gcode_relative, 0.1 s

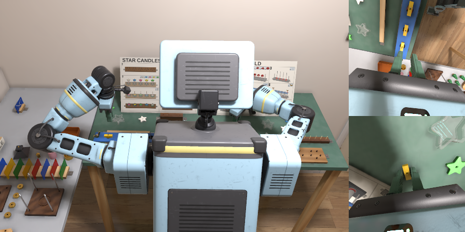R 567 -225 18, -1 1 -100, -77 63 1, 20. L 348 380 252, 1 0 -100, -100 0 -1, 21. Base. Camera -614 109 1164, 73 0 -68, 1 -100 1

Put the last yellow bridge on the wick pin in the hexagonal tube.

T1 G91 G1 X0.0 Y0.0 Z0.0 A0.0 B0.0 C0.0 S0.0
